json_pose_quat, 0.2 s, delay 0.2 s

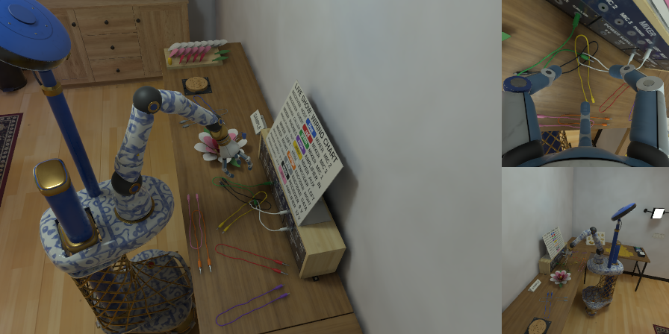R 525 -52 199, 30 -38 -88, -41 -88 24, 80, tips 0 -48 146, 42 24 147, -41 24 146. Base. Camera -65 -997 1430, 38 56 -74, 86 -52 5
{"arm": {"position": [0.525, -0.052, 0.199], "rotation": [0.161, 0.951, -0.184, 0.187], "gripper": 0.080, "thumb": [0.000, -0.048, 0.146], "index": [0.042, 0.024, 0.147], "middle": [-0.041, 0.024, 0.146]}, "base": [0.000, 0.000, 0.000]}

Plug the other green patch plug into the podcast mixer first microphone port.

{"arm": {"position": [0.525, -0.053, 0.162], "middle": [-0.042, 0.024, 0.146]}}
